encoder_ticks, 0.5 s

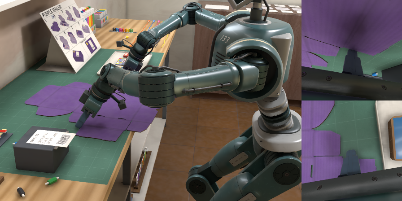R joints 97 52 -109 111 -119 59 64, 531 -216 15, 51 5 -86, 10 -100 0, 0. L joints 94 43 -105 102 -122 66 -106, 570 204 16, 53 7 -84, -11 99 1, 0. Torso joints 292. Base. Camera 173 1296 615, 13 -90 -41, -99 -16 3
3152,2643,810,3311,693,2723,2771,0,3115,2541,851,3208,659,2801,847,0,292,0,0,2048

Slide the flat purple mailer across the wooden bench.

3154,2675,802,3365,690,2712,2737,0,3133,2590,827,3348,624,2875,982,0,292,0,0,2048
